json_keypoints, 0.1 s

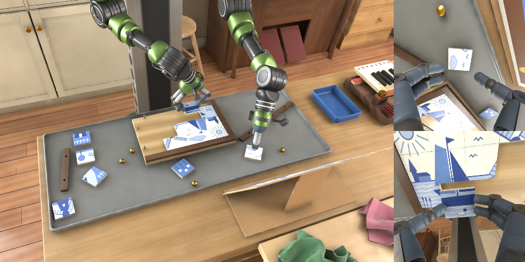R 408 -1 830, -1 -1 -100, -1 -100 1, 45, tips 0 -30 129, 12 32 131, -12 32 131. L 642 156 832, 0 0 -100, 81 -59 -1, 50, tips 0 34 131, 12 -33 132, -12 -33 132. Base. Camera 1275 -333 1704, -63 26 -73, 35 94 4
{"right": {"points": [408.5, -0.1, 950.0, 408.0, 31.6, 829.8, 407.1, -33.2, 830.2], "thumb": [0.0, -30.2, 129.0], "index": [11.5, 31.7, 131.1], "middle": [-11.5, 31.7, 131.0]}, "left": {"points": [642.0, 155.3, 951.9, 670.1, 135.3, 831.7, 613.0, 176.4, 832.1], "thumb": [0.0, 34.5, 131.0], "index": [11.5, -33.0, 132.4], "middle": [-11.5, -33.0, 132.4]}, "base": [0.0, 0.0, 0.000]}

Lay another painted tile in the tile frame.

{"right": {"points": [407.5, -0.8, 928.4, 408.0, 23.6, 808.3, 407.7, -26.4, 808.6], "thumb": [0.0, -19.3, 124.2], "index": [11.5, 22.6, 128.1], "middle": [-11.5, 22.7, 128.0]}, "left": {"points": [642.1, 155.3, 951.9, 670.0, 135.4, 831.7, 613.2, 176.4, 832.1], "thumb": [0.0, 34.3, 131.0], "index": [11.5, -33.1, 133.1], "middle": [-11.5, -33.1, 132.3]}, "base": [-0.1, 0.1, 0.000]}
